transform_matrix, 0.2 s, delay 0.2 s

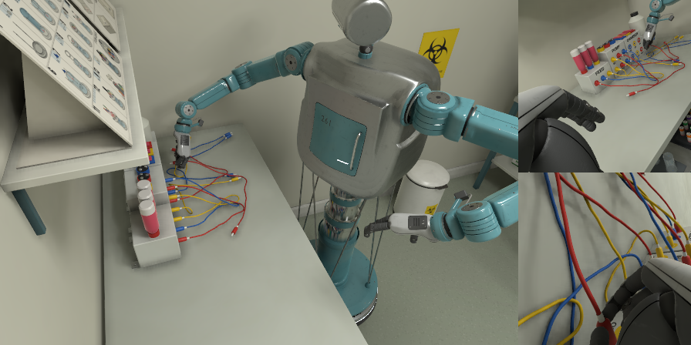R 436 -515 57, 34 -34 -88, 38 90 -21, 2, tips 18 34 106, 18 57 108, 7 45 63. L 292 327 250, -18 -34 -92, -64 75 -15, 96, tips 15 12 123, 21 -106 124, 4 -106 125. Base. Camera 957 577 978, -51 -58 -64, -75 66 0
right matrix: -0.862 0.377 0.339 0.436 0.259 0.902 -0.344 -0.515 -0.436 -0.209 -0.876 0.057; gripper: 0.002; thumb: 0.018 0.034 0.106; index: 0.018 0.057 0.108; middle: 0.007 0.045 0.063
left matrix: -0.748 -0.639 -0.180 0.292 -0.564 0.755 -0.336 0.327 0.350 -0.150 -0.925 0.250; gripper: 0.096; thumb: 0.015 0.012 0.123; index: 0.021 -0.106 0.124; middle: 0.004 -0.106 0.125
base: 0.000 0.000 0.000

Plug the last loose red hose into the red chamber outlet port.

right matrix: -0.859 0.378 0.345 0.455 0.257 0.901 -0.349 -0.530 -0.443 -0.211 -0.871 0.038; gripper: 0.000; thumb: 0.019 0.047 0.100; index: 0.021 0.044 0.100; middle: 0.007 0.045 0.062
